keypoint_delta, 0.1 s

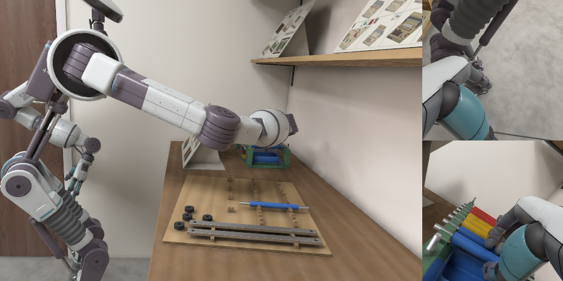R 290 358 1516, -4 87 50, -7 -50 86, 23, tips 21 36 153, 34 80 155, 9 80 155. L -711 661 1561, -62 78 8, -40 -40 83, 119, tips 21 14 152, 30 -130 154, 6 -130 154. Base. Camera 1280, 1 23 97, 100 -6 0

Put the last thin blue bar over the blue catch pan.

R499472480501499501502504494t501501500i500499500m500499500 L500500500i500500500m500500500 B500500500
